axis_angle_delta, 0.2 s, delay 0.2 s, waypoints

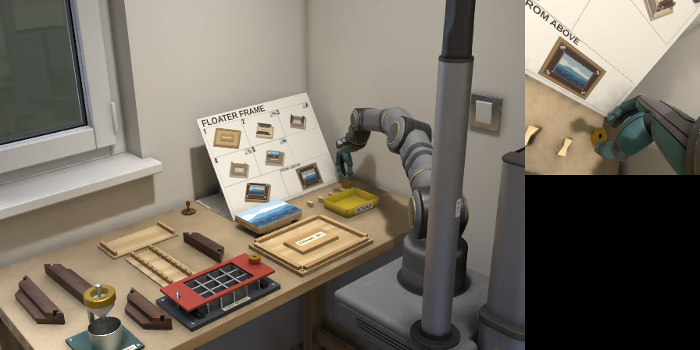R 615 -320 42, -10 3 -99, 94 -34 -10, 36, tips 13 15 104, 17 64 105, 4 63 105. Base. Camera -613 993 749, 73 -58 -36, -64 -77 -4

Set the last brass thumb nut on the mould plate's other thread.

position: 0.0 0.0 -2.3; gripper: 3.6; thumb: 0.0 0.0 0.0; index: 0.0 0.1 0.0; middle: 0.0 0.0 0.0
base: 0.0 0.0 0.0
